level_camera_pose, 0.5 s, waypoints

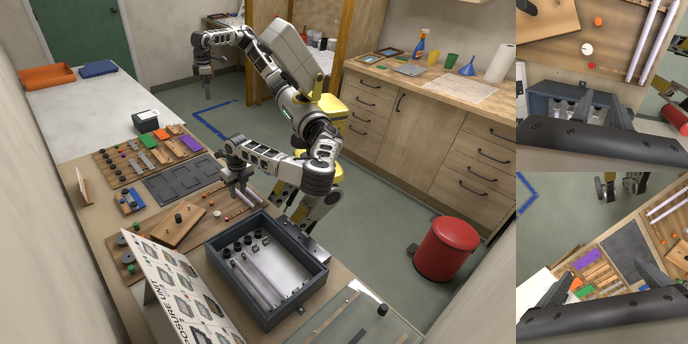R -220 545 1210, 0 100 0, 29 0 -96, 110. L -63 732 769, 0 100 0, 78 0 62, 32. Base. Camera 888, 1 64 77, 100 -1 0
R445636552500600500529500404110 L484683442500600500578500562032 B500500500

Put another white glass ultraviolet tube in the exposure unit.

L473680479500600500578500562032
